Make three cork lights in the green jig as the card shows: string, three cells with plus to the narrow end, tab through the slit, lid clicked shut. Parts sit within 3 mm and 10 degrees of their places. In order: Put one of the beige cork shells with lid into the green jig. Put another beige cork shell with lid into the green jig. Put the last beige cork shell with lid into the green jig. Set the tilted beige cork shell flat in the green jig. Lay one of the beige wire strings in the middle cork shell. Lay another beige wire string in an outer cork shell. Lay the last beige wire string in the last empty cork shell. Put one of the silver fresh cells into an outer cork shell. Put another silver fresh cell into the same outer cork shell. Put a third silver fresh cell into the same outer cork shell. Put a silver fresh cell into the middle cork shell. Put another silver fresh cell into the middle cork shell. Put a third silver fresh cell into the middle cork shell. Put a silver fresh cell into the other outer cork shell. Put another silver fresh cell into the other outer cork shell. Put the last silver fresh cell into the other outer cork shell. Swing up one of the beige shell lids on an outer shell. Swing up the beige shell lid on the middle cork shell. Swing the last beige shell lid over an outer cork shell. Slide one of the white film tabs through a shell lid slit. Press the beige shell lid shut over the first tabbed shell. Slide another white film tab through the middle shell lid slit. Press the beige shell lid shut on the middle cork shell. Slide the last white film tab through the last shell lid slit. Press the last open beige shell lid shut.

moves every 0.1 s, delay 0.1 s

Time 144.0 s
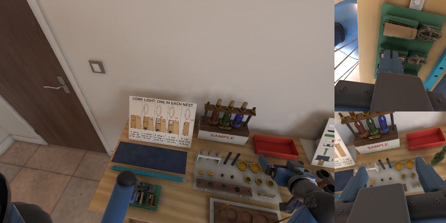C547 R600644323515557581598500482094e549657227 L459726313500600500518500598003e446656236

L501505500
L501505500
L501504500
L500503500
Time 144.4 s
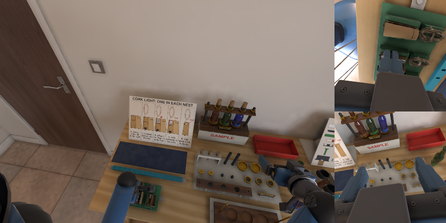C547 R600644323515557581598500482094e549657227 L460728313500600499518500598003e446656236

L500502500
L500502500
hold
hold
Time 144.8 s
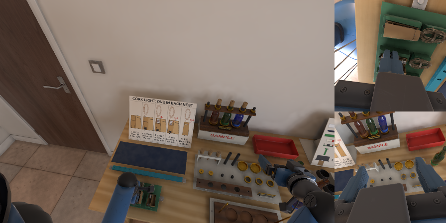C547 R600644323515557581598500482094e549657227 L460729313500600499518500598003e446656236

L500494500
L501488501501500501500
L508484503502500506500
L516485505502500513500
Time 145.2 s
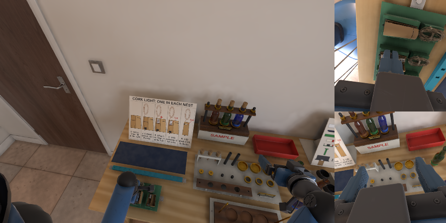C547 R600644323515557581598500482094e549657227 L460726313498600500518500598003e445656236

L520493503503500521500
L521502500504500528500
L515506499505500532500
L506506500506500534500
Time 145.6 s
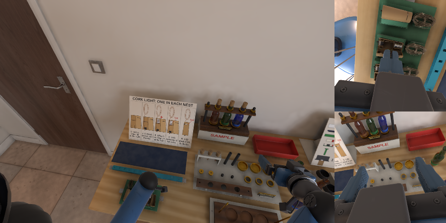C547 R600643323515557581598500482094e549657227 L469724315464593506518501598003e445658249

L501504500506500530500
L501501500504501522500
L499501499502500512500
L497501499
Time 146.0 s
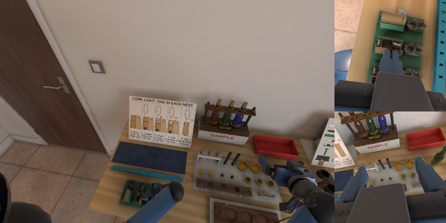C547 R600644323515557581598500482094e549657227 L470726314431571513518500598003e454658258

L496500500500500499500
L495499501499500498500
L495498501499500495500
L495497501499500492500
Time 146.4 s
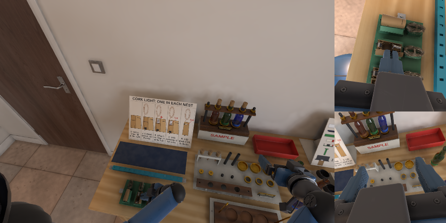C547 R600643323515557581598500482094e549657227 L468726315431571512518500598003e452658256

L495497501498500490500
L495498501498500488500
L494500500497500485500
L493500501497500483500
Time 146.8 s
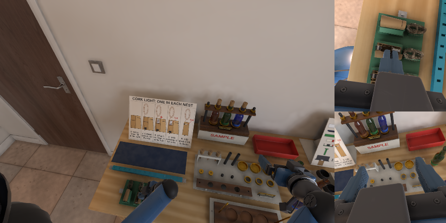C547 R600644323515557581598500482094e549657227 L466725315444582510518500598003e446658250

L494500501497500483500
L495501501497500484500
L496501501498501485500
L496501501498500487500
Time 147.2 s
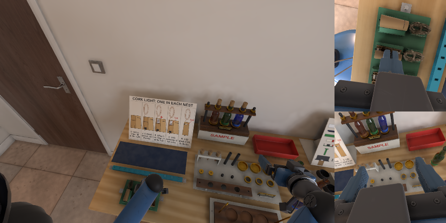C547 R600643323515557581598500482094e549657227 L463725316467594506518500598003e443657243

L497501500498500490500
L498501500499500493500
L499500500500500496500
L499500500500500498500
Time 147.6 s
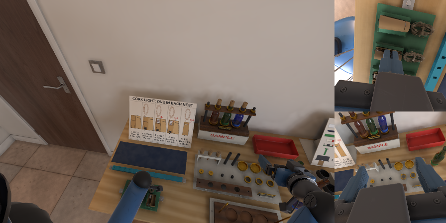C547 R600644323515557581598500482094e549657227 L462725316480598504518500598003e444657240

hold
L500500500
hold
L500499500
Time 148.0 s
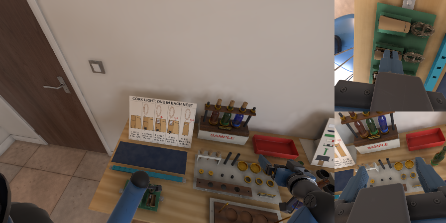C547 R600644323515557581598500482094e549657227 L462725316481598504518500598003e444657240

L500498500500500500540
L502498499499500497540
L503499498498500493540
L502499498499500493540
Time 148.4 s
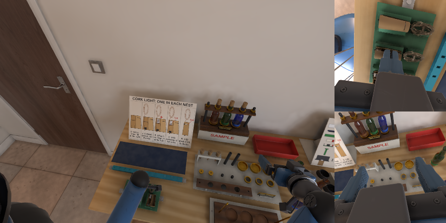C547 R600644323515557581598500482094e549657227 L463725315485599503518500598012e444657239

L501499499500500496540
L500502499500500499528
L499506500
L499508500
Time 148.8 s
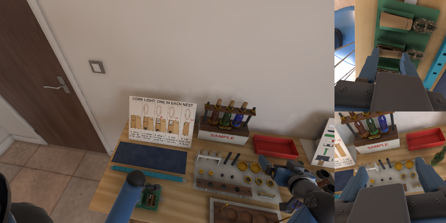C547 R600643323515557581598500482094e549657227 L463725315490599502518500598055e444656239

L499507500
L499505500
hold
hold
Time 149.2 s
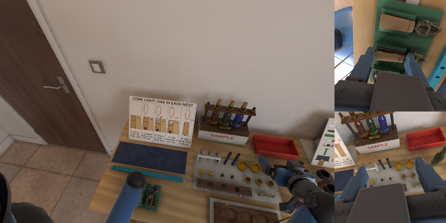C547 R600644323515557581598500482094e549657227 L462728315490599502518500598062e444656239

L500500500500500500488
hold
hold
hold
hold
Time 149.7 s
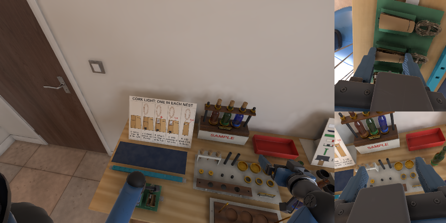C547 R600644323515557581598500482094e549657227 L463728315490599502518500598053e444656239

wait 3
L500500500500500498500
L500500500499500495500
L500499500498500492500
L499499500498500490500
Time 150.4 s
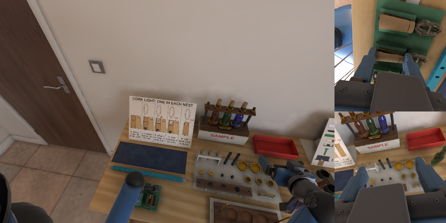C547 R600644323515557581598500482094e549657227 L462728315495600501518500598054e445656238

L499500500499500491500
L500500500499500494500
hold
L500499500500500499500
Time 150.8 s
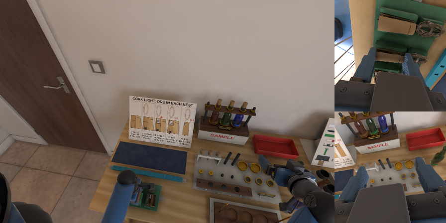C547 R600644323515557581598500482094e549657227 L462728315506600499518500598054e447656238

hold
hold
L500500500500500500510
L500500500500500500508
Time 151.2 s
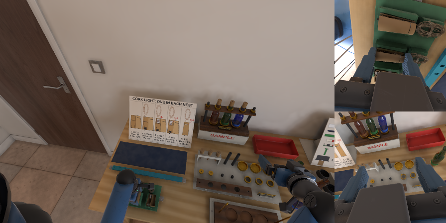C547 R600644323515557581598500482094e549657227 L462728315507600499518500598054e447656238

hold
hold
L500499500
L500494500
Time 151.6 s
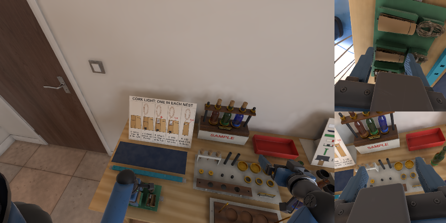C547 R600644323515557581598500482094e549657227 L462728315507600499518500598062e447656238

L502488499500500502500
L512487498501499509500
L523489496502498517500
L529492496503497522500
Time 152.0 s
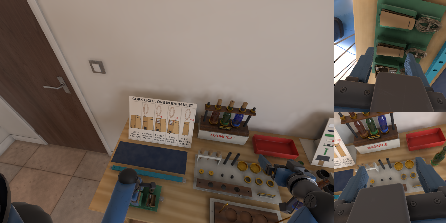C547 R600643323515557581598500482094e549657227 L466724315497600500517501599062e444657239

L532496496504497523500
L533499495504497524500
L532503495503497523500
L526506496502498518500
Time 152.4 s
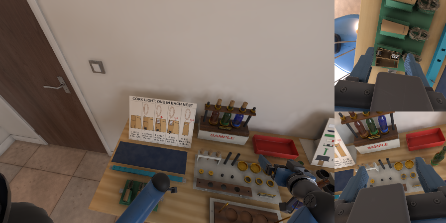C547 R600643323515557581598500482094e549657227 L480722312462592505512500599062e449658254

L514510497501499509500
L504511498500499502500
L499507499
L499502500
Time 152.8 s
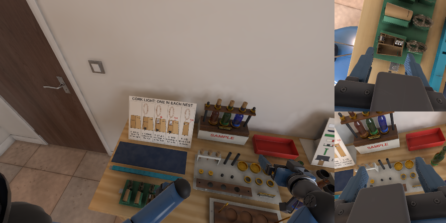C547 R600644323515557581598500482094e549657227 L485726311450586505510500599062e454657258

hold
hold
L499503500
L496507500
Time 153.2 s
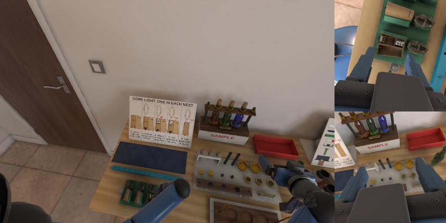C547 R600644323515557581598500482094e549657227 L485727311451587505510500599062e454657258

L495509500
L495508501
L497505501
hold
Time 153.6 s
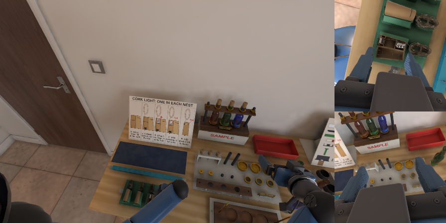C547 R600643323515557581598500482094e549657227 L483730312451587505510500599062e454658258

hold
L500499500500500500488
hold
hold
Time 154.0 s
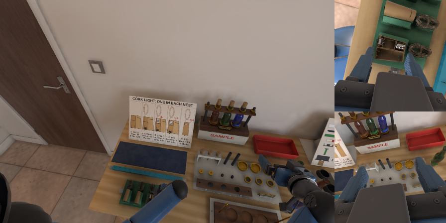C547 R600644323515557581598500482094e549657227 L483730312451587505510500599060e454658258

L500500500
hold
hold
L500499500499500496500
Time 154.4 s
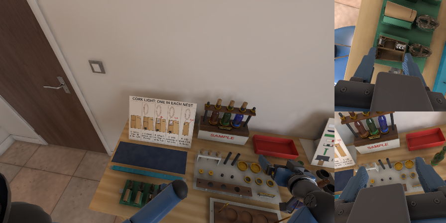C547 R600643323515557581598500482094e549657227 L483730312451587505510500599053e454658258

L500499500499500491500
L500498500498500482500
L500497500496500474500
L499496500495500468500
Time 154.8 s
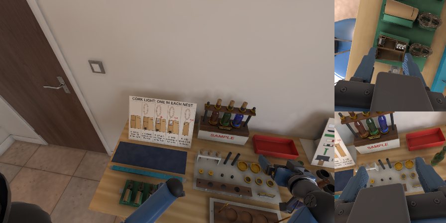C547 R600644323515557581598500482094e549657227 L483730312469595502510501599053e447658251

L499496500495500464500
L499496500495500463500
L499496500495500463500
L499496501496500466500
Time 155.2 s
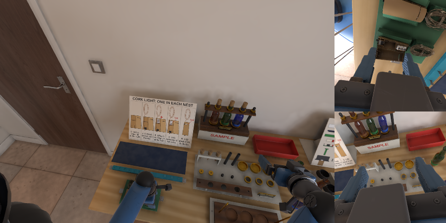C547 R600643323515557581598500482094e549657227 L483728312523597494512503599053e446657240

L498497501497499471500
L499498501497500479500
L499499501498500487510
L500499501499500494508
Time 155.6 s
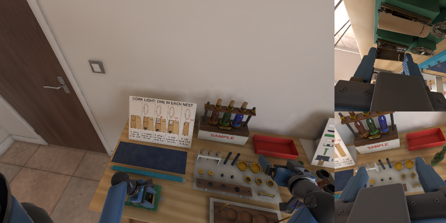C547 R600644323515557581598500482094e549657227 L482727312558581490513503599053e449657241

hold
hold
L499500499501501501500
L495499500503503505500
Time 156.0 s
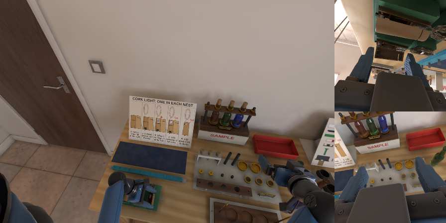C547 R600644323515557581598500482094e549657227 L482727312561579489513503599061e449657242

L491497500505505510500
L488496500505504517500
L486495500504501522460
L488496499504500525460
